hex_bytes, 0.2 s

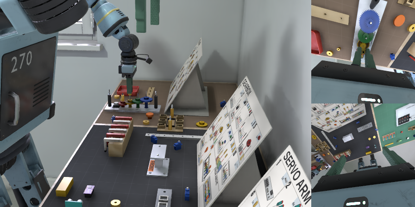R -16 121 857, 0 100 0, -24 0 -97, 110. L -112 508 1535, 0 100 0, -10 0 -100, 12. Base. Camera 600, 0 35 94, 100 0 0

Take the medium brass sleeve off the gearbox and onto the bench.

8008008008008008000008017FE6F8800800800FFF800800800
